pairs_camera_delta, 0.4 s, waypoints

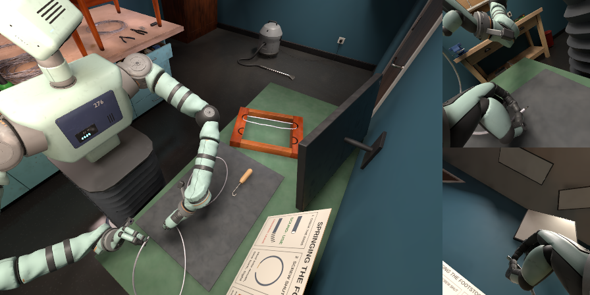R -203 257 572, 96 23 -17, 2 -65 -76, 0, tips 15 31 92, 16 42 92, 5 38 53. L -192 293 808, -24 49 84, 64 -57 51, 0, tips 15 -31 90, 16 -42 91, 6 -38 53. Base. Camera 834, 1 -65 -76

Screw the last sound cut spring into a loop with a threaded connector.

R: position x=+11 y=-70 z=-5 rotation rx=-2.5 ry=-1.3 rz=-6.1 thumb thumb_x=+3 thumb_y=+20 thumb_z=-13 index index_x=+5 index_y=-18 index_z=-17 middle middle_x=+0 middle_y=+0 middle_z=+0 | L: position x=+20 y=-12 z=-29 rotation rx=-2.3 ry=+0.0 rz=-3.1 thumb thumb_x=+1 thumb_y=-11 thumb_z=-6 index index_x=+2 index_y=+11 index_z=-8 middle middle_x=+0 middle_y=+0 middle_z=+0 | base forward=+0 left=-1 turn_left=+0.0
